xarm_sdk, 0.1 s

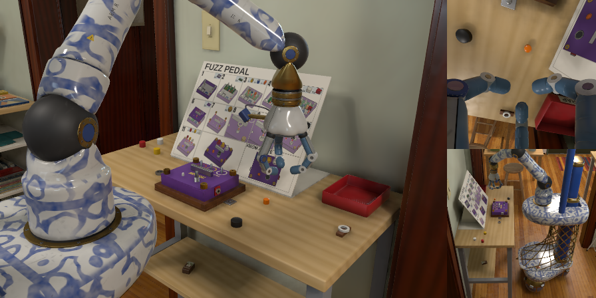R 444 -188 90, 0 0 -100, 96 -29 0, 32, tips 0 -24 132, 20 12 133, -20 12 132. Base. Camera -272 -591 432, 74 58 -34, 62 -78 0
arm.set_servo_cartesian([444.1, -188.0, 90.0, 179.9, 0.0, 72.9])
arm.set_gripper_position(189)
arm.move_thumb(0.0, -24.4, 132.3)
arm.move_index(20.1, 12.0, 132.7)
arm.move_middle(-20.2, 12.1, 132.3)
base.move(0.0, 0.0, 0.0)

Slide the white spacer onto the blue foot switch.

arm.set_servo_cartesian([442.3, -216.3, 86.8, 179.6, 0.2, 72.7])
arm.set_gripper_position(191)
arm.move_thumb(0.0, -24.2, 132.3)
arm.move_index(20.6, 12.2, 133.4)
arm.move_middle(-20.5, 12.4, 132.5)
base.move(0.0, -0.1, 0.0)
